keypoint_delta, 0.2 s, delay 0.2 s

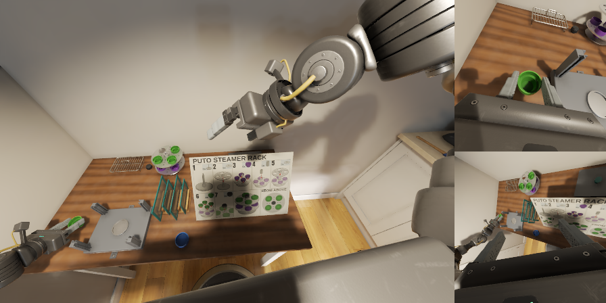R 16 235 273, -56 77 29, 80 42 42, 110. L -634 658 213, 1 58 82, 100 0 -1, 46. Base. Camera 1537, 0 73 68, 100 0 0

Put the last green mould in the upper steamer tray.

R501500500 L528436527448500510461500481
